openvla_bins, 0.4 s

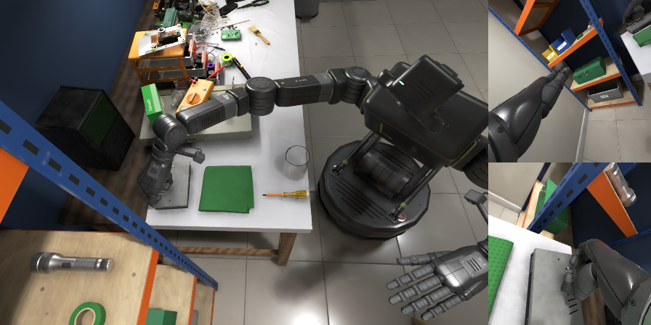R -249 97 833, -10 50 86, -46 75 -48, 10, tips 17 29 107, 18 64 108, 6 43 74, -10 41 66, -21 39 60. L 362 249 581, -32 61 72, 87 -11 48, 30, tips 56 -104 75, 27 -144 97, 5 -154 101, -18 -145 98, -39 -121 88. Camera 1530, -7 -51 -86

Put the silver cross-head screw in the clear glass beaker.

128 130 130 128 127 128 26 128 128 128 128 128 128 128 128 128 128 128 128 128 128 128 128 128 128 128 128 128 81 128 128 128 128 128 128 128 128 128 128 128 128 128 128 128
